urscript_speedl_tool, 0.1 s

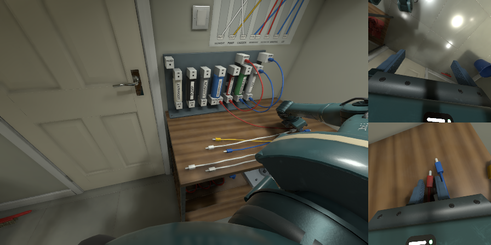R 633 444 525, 73 67 13, 17 2 -99, 27. L -466 250 -72, 0 100 0, -83 1 -55, 110. Base. Head -34 38. Camera 459, 0 61 79, 100 0 0

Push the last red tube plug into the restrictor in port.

speedl(in_tool([0.000, 0.000, 0.000, 0.00, 0.00, 0.00]), a=5) # right
rq_move(193) # right
speedl(in_tool([0.000, 0.000, 0.000, 0.00, 0.00, 0.00]), a=5) # left
rq_move(0) # left
set_base([0.000, 0.000, 0.00])
set_head([0.00, 0.00])
